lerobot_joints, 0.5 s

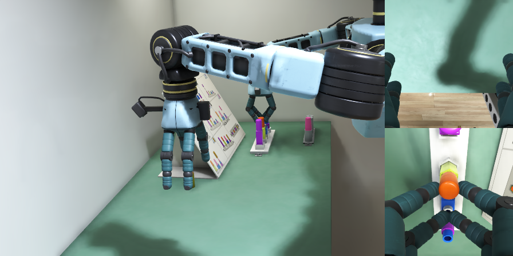R joints 44 88 -53 102 87 -82 12, 406 -468 97, 0 0 -100, 100 3 0, 15, tips 18 -15 130, 19 16 131, -19 6 127, -19 -6 128. L joints 136 77 -124 105 102 -98 116, 424 393 249, 0 0 -100, 0 -100 0, 112, tips 19 66 131, 19 -66 131, -19 -66 131, -19 66 131. Torso joints 644. Base. Camera 170 1223 582, 27 -92 -29, -96 -25 -8
{"right_j1.pos": 44.2, "right_j2.pos": 88.2, "right_j3.pos": -52.8, "right_j4.pos": 101.7, "right_j5.pos": 86.7, "right_j6.pos": -81.8, "right_j7.pos": 11.8, "right_grip.pos": 14, "right_thumb_x.pos": 18.1, "right_thumb_y.pos": -15.5, "right_thumb_z.pos": 130.5, "right_index_x.pos": 18.6, "right_index_y.pos": 15.9, "right_index_z.pos": 131.1, "right_middle_x.pos": -18.6, "right_middle_y.pos": 6.2, "right_middle_z.pos": 127.5, "right_ring_x.pos": -18.6, "right_ring_y.pos": -5.9, "right_ring_z.pos": 127.7, "left_j1.pos": 135.5, "left_j2.pos": 77.2, "left_j3.pos": -123.7, "left_j4.pos": 104.8, "left_j5.pos": 101.8, "left_j6.pos": -98.2, "left_j7.pos": 115.5, "left_grip.pos": 100, "left_thumb_x.pos": 18.6, "left_thumb_y.pos": 66.1, "left_thumb_z.pos": 131.1, "left_index_x.pos": 18.6, "left_index_y.pos": -66.1, "left_index_z.pos": 131.0, "left_middle_x.pos": -18.6, "left_middle_y.pos": -66.1, "left_middle_z.pos": 131.0, "left_ring_x.pos": -18.6, "left_ring_y.pos": 66.1, "left_ring_z.pos": 131.0, "t1.pos": 644.4, "forward.pos": 0.0, "left.pos": 0.0, "turn_left.pos": 0.0}

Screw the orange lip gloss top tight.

{"right_j1.pos": 41.8, "right_j2.pos": 92.1, "right_j3.pos": -52.6, "right_j4.pos": 107.0, "right_j5.pos": 88.5, "right_j6.pos": -79.2, "right_j7.pos": 83.9, "right_grip.pos": 1, "right_thumb_x.pos": 18.2, "right_thumb_y.pos": -4.0, "right_thumb_z.pos": 126.4, "right_index_x.pos": 18.6, "right_index_y.pos": -2.4, "right_index_z.pos": 123.8, "right_middle_x.pos": -18.6, "right_middle_y.pos": -0.4, "right_middle_z.pos": 124.0, "right_ring_x.pos": -18.6, "right_ring_y.pos": 0.5, "right_ring_z.pos": 124.8, "left_j1.pos": 135.5, "left_j2.pos": 77.2, "left_j3.pos": -123.8, "left_j4.pos": 104.7, "left_j5.pos": 101.8, "left_j6.pos": -98.2, "left_j7.pos": 115.5, "left_grip.pos": 100, "left_thumb_x.pos": 18.6, "left_thumb_y.pos": 66.1, "left_thumb_z.pos": 131.1, "left_index_x.pos": 18.6, "left_index_y.pos": -66.1, "left_index_z.pos": 131.0, "left_middle_x.pos": -18.6, "left_middle_y.pos": -66.1, "left_middle_z.pos": 131.0, "left_ring_x.pos": -18.6, "left_ring_y.pos": 66.1, "left_ring_z.pos": 131.0, "t1.pos": 644.4, "forward.pos": 0.0, "left.pos": 0.0, "turn_left.pos": 0.0}
